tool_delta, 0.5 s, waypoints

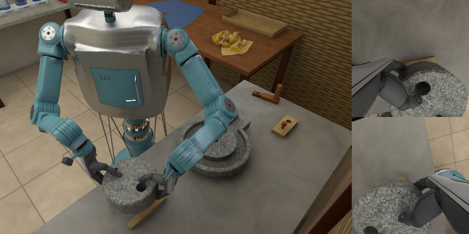R -212 730 472, 88 43 -22, -41 90 11, 80, tips 15 19 125, 22 119 118, 4 110 124. L -108 728 446, -88 42 22, -41 -91 8, 79, tips 15 -21 124, 22 -118 118, 4 -111 123. Base. Camera 863, -1 69 72, 100 1 0

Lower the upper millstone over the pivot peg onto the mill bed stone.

R499471451500477487485t502513498i499477509m500491502 L476561519500522491485t501489498i499525509m500510502 B500500500
